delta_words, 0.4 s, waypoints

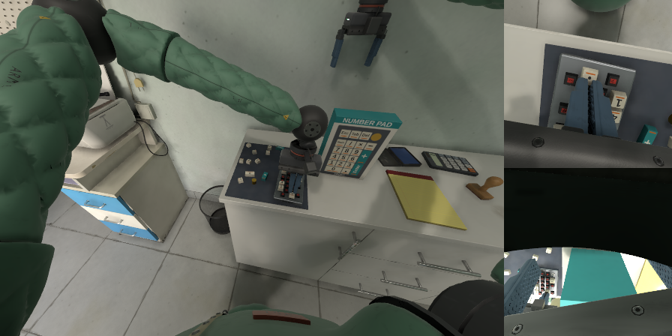R 327 140 640, 0 100 0, 99 0 11, 110. L 129 418 333, -5 98 -20, -97 0 26, 3. Camera 466, 0 70 71, 100 0 0

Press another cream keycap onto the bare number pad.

R right 1 down 1 away 2 tipaway 0 L left 1 up 8 away 4 ccw 1 open 18
